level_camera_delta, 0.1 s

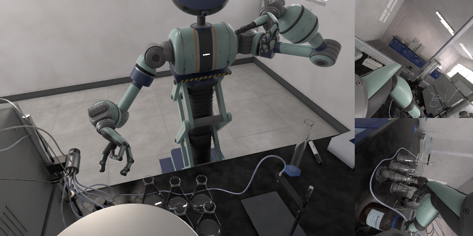R -242 586 519, -19 48 -86, 98 0 -22, 59, tips 15 10 125, 24 84 126, 6 83 125, -10 40 66. L 216 267 766, -85 28 -44, -47 -4 88, 96, tips 15 12 123, 21 -106 124, 4 -106 125, -13 -107 122. Camera 1594, -4 60 80, 100 6 0

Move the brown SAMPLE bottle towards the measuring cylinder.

R506497496502510498482t500510499i500495499m500495499r500500499 L500500500
